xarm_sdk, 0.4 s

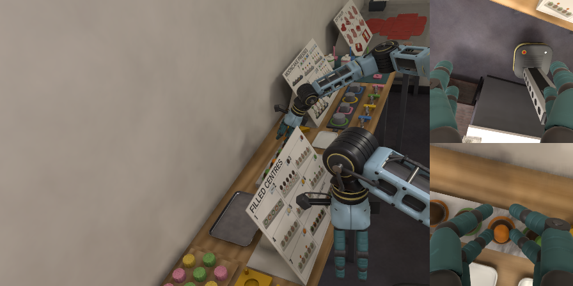R 609 -394 940, 50 -2 -87, -4 -100 0, 18, tips 19 -17 131, 19 17 131, -19 18 132, -19 -17 131. L 394 380 1225, 0 0 -100, 0 -100 0, 112, tips 19 66 131, 19 -66 131, -19 -66 131, -19 66 131. Base. Camera 427 865 1823, 30 -77 -56, -95 -23 -19
right.set_servo_cartesian([609.4, -393.8, 939.7, -179.8, -30.0, -2.4])
right.set_gripper_position(137)
right.move_thumb(18.6, -17.2, 131.2)
right.move_index(18.6, 16.9, 131.0)
right.move_middle(-18.6, 17.5, 131.5)
right.move_ring(-18.6, -17.0, 131.5)
left.set_servo_cartesian([394.1, 380.0, 1224.7, 179.9, 0.1, 0.0])
left.set_gripper_position(850)
left.move_thumb(18.6, 66.1, 131.0)
left.move_index(18.6, -66.1, 131.0)
left.move_middle(-18.6, -66.1, 131.0)
left.move_ring(-18.6, 66.1, 131.0)
base.move(0.0, 0.0, 0.0)

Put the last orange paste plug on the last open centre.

right.set_servo_cartesian([605.9, -393.8, 922.4, -179.8, -30.0, -2.4])
right.set_gripper_position(140)
right.move_thumb(18.6, -16.7, 130.6)
right.move_index(18.6, 17.4, 131.2)
right.move_middle(-18.6, 13.5, 129.5)
right.move_ring(-18.6, -13.6, 130.2)
left.set_servo_cartesian([394.0, 379.9, 1224.8, 179.9, 0.1, 0.0])
base.move(0.1, 0.0, 0.0)
